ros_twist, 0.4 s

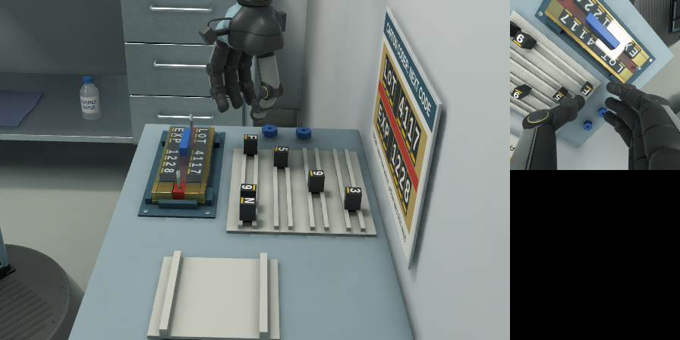R 655 322 102, -4 -3 -100, -97 24 3, 35, tips 0 -30 176, 30 28 178, 0 28 178, -30 28 178. Base. Camera 1296 -446 572, -54 66 -52, 77 64 2

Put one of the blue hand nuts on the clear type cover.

twist: {linear: {x: 0.054, y: 0.161, z: -0.003}, angular: {x: 0.00, y: -0.07, z: -1.30}}
gripper: {position: 0.035}
thumb: {thumb_x: 0.000, thumb_y: 0.000, thumb_z: 0.000}
index: {index_x: 0.000, index_y: 0.000, index_z: 0.000}
middle: {middle_x: 0.000, middle_y: 0.000, middle_z: 0.000}
ring: {ring_x: 0.000, ring_y: 0.000, ring_z: 0.000}
cmd_vel: {linear: {x: 0.000, y: 0.000}, angular: {z: 0.000}}
